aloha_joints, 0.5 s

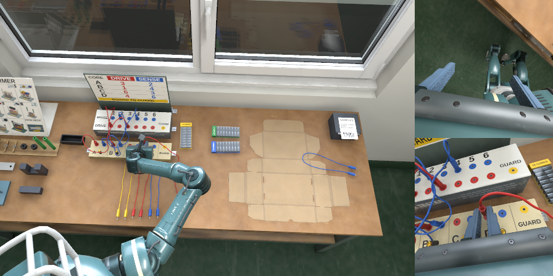R joints 93 53 -116 103 -147 61 -83, 587 -323 834, 69 -27 -67, -36 -93 0, 13. L joints 18 127 25 130 -35 96 -135, 226 271 1116, 0 0 -100, 0 -100 0, 110. Torso joints 315. Base. Camera -117 -360 2196, 42 -16 -89, -34 -94 1
[0.314, 2.208, 0.434, 2.263, -0.603, 1.673, -2.353, 1.00, 1.628, 0.924, -2.026, 1.796, -2.566, 1.070, -1.455, 0.11, 0.315, 0.000, 0.000, 0.000]

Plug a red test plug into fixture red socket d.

[0.313, 2.209, 0.434, 2.262, -0.603, 1.673, -2.354, 1.00, 1.617, 0.923, -2.029, 1.790, -2.576, 1.064, -1.448, 0.00, 0.315, 0.000, 0.000, 0.000]
